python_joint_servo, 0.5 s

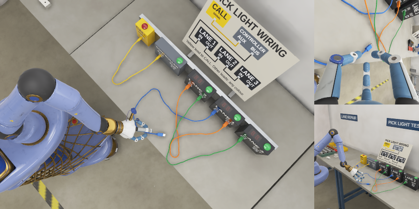R joints 18 42 -28 132 -10 -38 87, 426 -365 64, 50 -55 -67, -41 -83 37, 28, tips 0 -22 146, 19 11 147, -19 11 146. Torso joints 591. Base. Camera 426 -451 1143, 11 13 -98, 72 -69 -1
arm.servo_j([0.315, 0.731, -0.486, 2.296, -0.177, -0.664, 1.517])
arm.gripper.move(0.028)
arm.move_thumb(0.000, -0.022, 0.146)
arm.move_index(0.019, 0.011, 0.147)
arm.move_middle(-0.019, 0.011, 0.146)
torso.move(0.591)
base.move(0.000, 0.000, 0.000)

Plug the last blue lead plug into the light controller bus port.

arm.servo_j([0.330, 0.757, -0.483, 2.270, -0.186, -0.657, 1.530])
arm.gripper.move(0.029)
arm.move_middle(-0.020, 0.011, 0.146)
